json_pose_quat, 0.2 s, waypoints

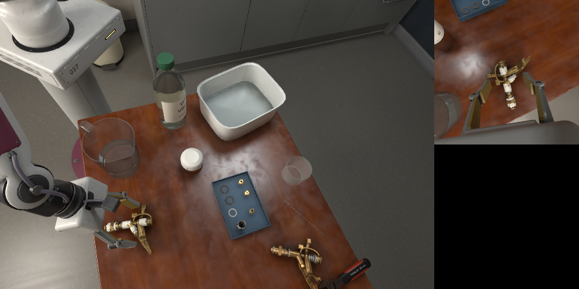R 525 -343 781, 41 13 -90, 49 -86 10, 84. Camera 715 -379 1440, -13 45 -89, 90 43 8
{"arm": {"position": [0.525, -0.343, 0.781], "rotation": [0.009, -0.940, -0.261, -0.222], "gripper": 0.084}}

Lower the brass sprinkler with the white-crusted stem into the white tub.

{"arm": {"position": [0.524, -0.343, 0.781], "gripper": 0.047}}
